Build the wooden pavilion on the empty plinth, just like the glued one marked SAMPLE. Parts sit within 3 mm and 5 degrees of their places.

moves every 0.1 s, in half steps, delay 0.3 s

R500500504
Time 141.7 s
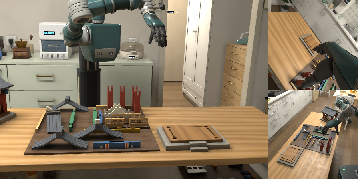C515 R526534611500600500553500415096t515488623i521606624m504606625r487607622l472604602e437500600

hold
Ri501500500r500489501l500498501
Ri502500500m501500500r500458494l502476507
Ri502500500m502500500r502437467l506446496
Rm502500500r503451448l507440468
Rr502479458l505463455
Rl501490466
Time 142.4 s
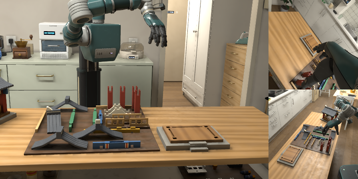C515 R526534611500600500553500415096t515488623i523605624m505606625r487575619l473588608e437500600

hold
Ri500498501r500501495l500501494
R493498490t500506501i500491501m500494500
R480498469t500511501i500486501m500488500
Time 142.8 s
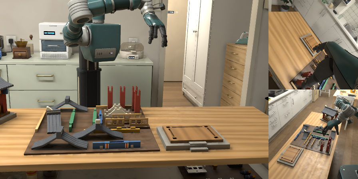C515 R526534611500600500553500415096t515488623i523606624m506606625r490539571l478538564e437500600

R478500467t500512501i501488500m500488500
Rt500513500i501490500m500488500
Rt500512500i500489500m500488500
Rt500513500i500489500m500488500
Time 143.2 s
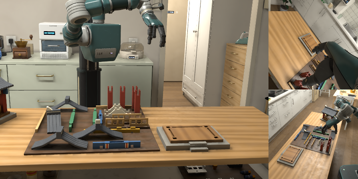C515 R524534608500600500553500415089t515494624i523596626m506600625r490540566l478539560e434501598

Rt500512500i500489500m500488500
Rt500511500i500488500m500488500
Rt500510500i500487500m500488500
R500498504t500509500i500492500m500488500
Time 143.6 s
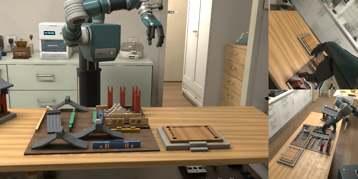C515 R523534606500600500553500415054t515512624i524580626m506582625r490540566l478539560e432501598

Rt500510500i500494500m500495500
Rt500503500m500495500
Rt500504500
Rt500503499i500497499m500497499
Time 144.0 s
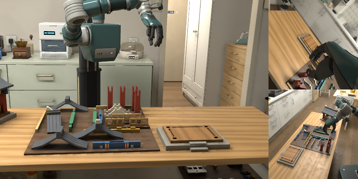C515 R522534606500600500553500415027t515524624i524566626m506567626r490540566l478539560e432501598

Rt500502500i500499500m500499500 B501501500
Rt500505499i499497499m500497499 B508506500
Rt501510497i499495498m500495498r500500497l501501498 B520515500
Rt500500501i500501500m500501500r500499500l501500500 B532525499
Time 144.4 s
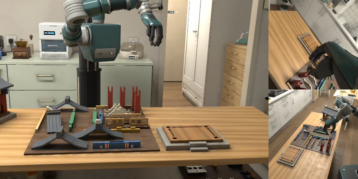C515 R522534606500600500553500415018t515530624i524563625m506563625r490540566l478539560e432501598

Rt500496501r500500501 B540530499
Rl500500501 B540531500
B534526500
B523517499
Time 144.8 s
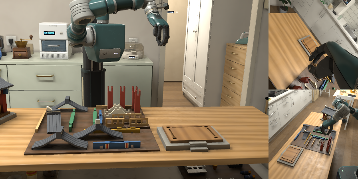C515 R533534602500600500553500415013t515534624i523561625m506562624r490540565l479539559e441501595

B509507499
hold
hold
hold
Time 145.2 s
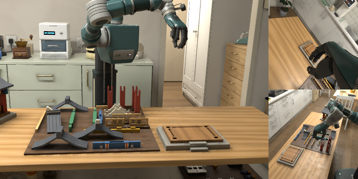C515 R549534596500600500552500415018t515530624i524563625m506564625r490540566l479539560e457501588

hold
hold
hold
hold
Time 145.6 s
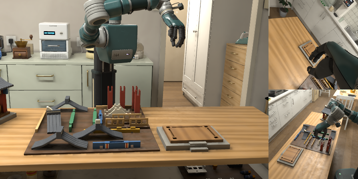C515 R547534597500600500552500415018t515530624i524563625m506564625r490540566l479539560e457501588

hold
hold
hold
R502500504
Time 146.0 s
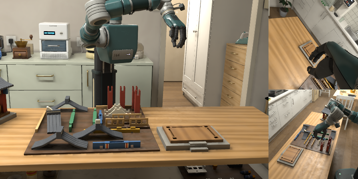C515 R548534596500600500552500415018t515530624i524563625m506564625r490540566l479539560e458501588

R503502508504500498500
R507506514510502495500
R511510521517502491500e496506496
R516514529523502487500e492508495
R516516539531506482500e489514491
R519516547541508479500e489520489
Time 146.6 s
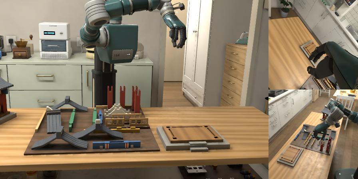C515 R548535598502600503552502415018t515530624i524563625m506564625r490540566l479539560e458502588

R523512555549510477500e487522489
R526506562559514476500e487524489
R524498569567518476500e483526487
R525488571575522475500e481530485
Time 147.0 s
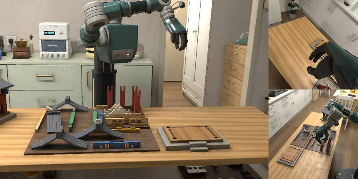C515 R552538606514596525550515415018t515530624i524563625m506564625r490540566l479539560e456504586

R522476569585526477500e479534485
R522462563595532480500e477536485
R521448553603534485500e477538485
R518436537612538489500e473540486
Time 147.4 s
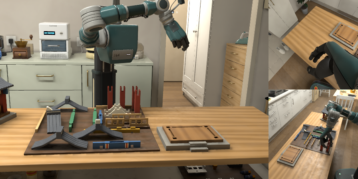C515 R558537621535570562545546423018t515530624i524563625m506564625r490540566l479539560e453509584

R515428517618540495500e473542488
R511424491626540498500e469546488
R510426465632540504500e469544490
R506434439637540507500e469542492
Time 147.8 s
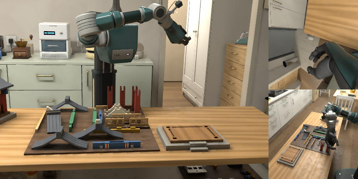C515 R564524632559509580537585463018t515530624i524563625m506564625r490540566l479539560e448516581

R503450416641540509500
R495472396645538511500
R490496380647538511500
R482522373649538509500
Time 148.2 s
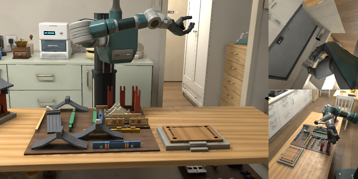C515 R566507624579451537535585539018t515530624i524563625m506564625r490540566l479539560e441524579

R474552371647538507500
R464578376645538505500e464546502
R455598387640542503500e464534504
R444614403634546502500e464534506
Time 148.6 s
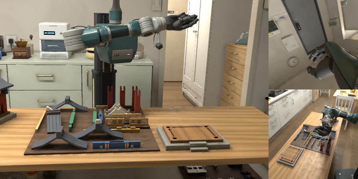C515 R565505596583461460549515586018t515530624i524563625m506564625r490540566l479539560e434532578

R435624418624550500500e460534507
R423628431612554501500e464528508
R416624443600558502500e464524508
R407614452586562503500e469522510
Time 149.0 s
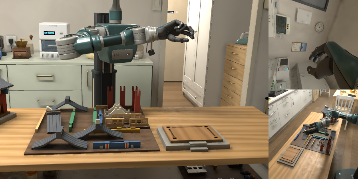C515 R555527570565528429570443542018t515530624i524563625m506564625r490540566l479539560e426541579

R401602460572562505500e467516510
R400592470561560508500e469512510
R403584482553558511500
R407574492547554511500
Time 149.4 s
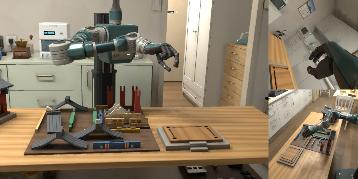C515 R536555557539577449572440464018t515530624i524563625m506564625r490540566l479539560e418546581

R414564501541548511500
R420552507533544512500
R429544513527538510500
R439534512523534511500
